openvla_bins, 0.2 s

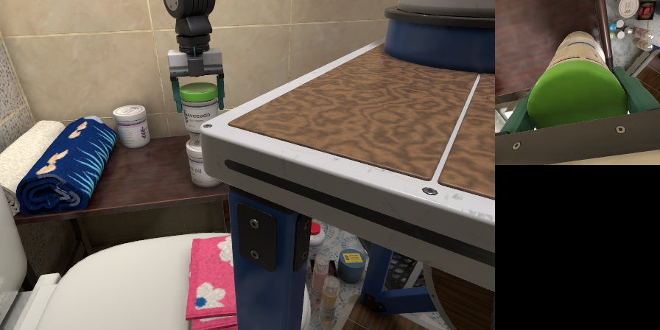R -109 -138 736, 2 86 50, 99 -9 11, 84. Camera 902, -3 -86 -50

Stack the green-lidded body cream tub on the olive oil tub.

129 142 133 128 128 128 171
